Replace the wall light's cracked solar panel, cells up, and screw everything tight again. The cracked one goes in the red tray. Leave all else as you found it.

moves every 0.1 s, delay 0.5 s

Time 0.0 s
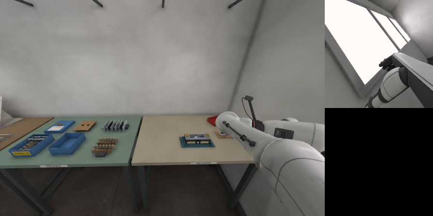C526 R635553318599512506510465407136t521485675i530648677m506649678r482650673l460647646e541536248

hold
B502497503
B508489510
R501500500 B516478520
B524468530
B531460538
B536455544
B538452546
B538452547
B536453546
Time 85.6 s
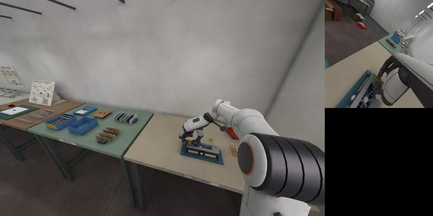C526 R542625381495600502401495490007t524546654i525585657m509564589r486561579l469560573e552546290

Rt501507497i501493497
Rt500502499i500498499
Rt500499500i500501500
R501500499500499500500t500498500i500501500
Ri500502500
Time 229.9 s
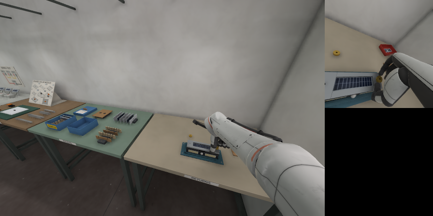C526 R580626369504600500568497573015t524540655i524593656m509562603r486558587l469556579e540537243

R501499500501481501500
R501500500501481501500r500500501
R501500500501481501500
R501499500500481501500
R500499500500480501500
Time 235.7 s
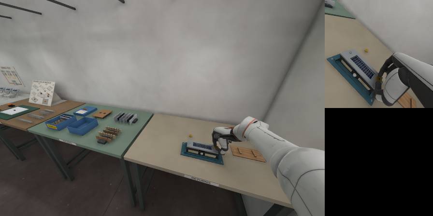C526 R580625369500600504513496599008t523545654i525586656m509564589r486560580l469560572e538537244

R500500499499520499500
R500499499499520499500
R499500500499521499500
R499500500499526499500
R500500499499534499500
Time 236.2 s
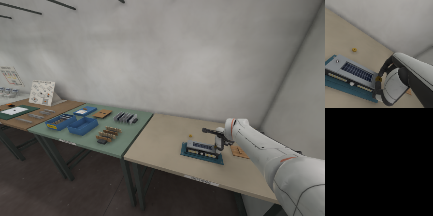C526 R580625369502600504551496586008t524546654i525586656m509564588r486561579l469559572e538537240

R500500499499539499500
R499500500499542499500
R499500500498545500500
R499500500498547500500
R499500500498549500500
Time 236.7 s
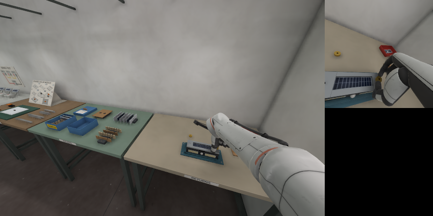C526 R580625369503600502583496555008t524546654i525586656m509564588r486561579l469559572e541537246

R499501500498550500500
R499502500498544501500t501504499i500497500
R500502500498526501500t500501500i500499500
R500502499498504501500t500499500i500501500
R500501498499478501500t500498500i500502500
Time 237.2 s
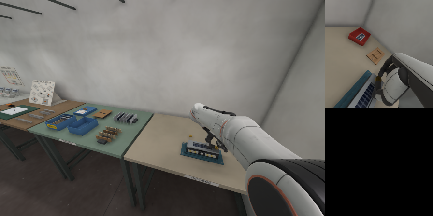C526 R580624368504600500596496472008t524546654i526585655m509564588r486561579l469559572e542539273

R501501498499458501500t501498500i500502500
R500500498500451500500t500497500i500502500
R500499499500451500500t500497500i500503500
R500499498500452500500
R501499498501453501500i500502500m500499503r500499502l500499502
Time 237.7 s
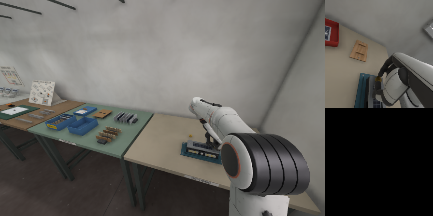C526 R580625368504600497585495448010t524544654i525587656m509564588r486561579l469559572e543542282

R500499498502457501500i499502500m500498509r500498506l500498505
R500498499502462500500m500497510r500498505l501496506
R500499499501465500500m500498510r500498509l501498507
R501499499501471500500i500501501m500500508r500500505l500500505
R501498499502477500500r500501505l500501504
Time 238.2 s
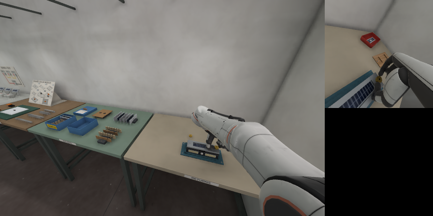C526 R581625369504600499594496534015t524541654i525590656m509564589r486561580l469559572e542536254

R501498499501480501500r500500503l501500502
R501499499501481501500t500500501m500500502r500498504l501500502
R501500500501481501500r500499502
R501499500501480500500r500499502l500499502
R502499500501481500500
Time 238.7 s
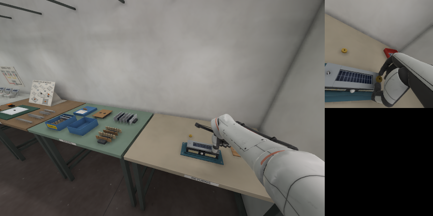C526 R580625369504600502558496581015t524540654i525592657m509561604r486559590l469557581e539537241

R501499500500481501500l501499501
R500500500500481501500
R500500500501480501500
R500499500501478501500
R501499501500476501500
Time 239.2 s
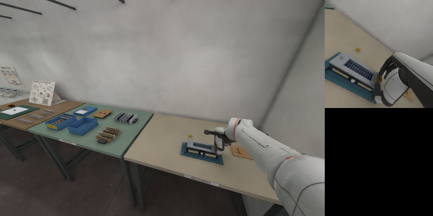C526 R580625369502600503521496598015t524540655i525593657m509561605r486557594l469555584e538537242

R501499501500474501500
R500500501500472501500
R499500500500468501500
R500500500500463501500
R500500500499459501500
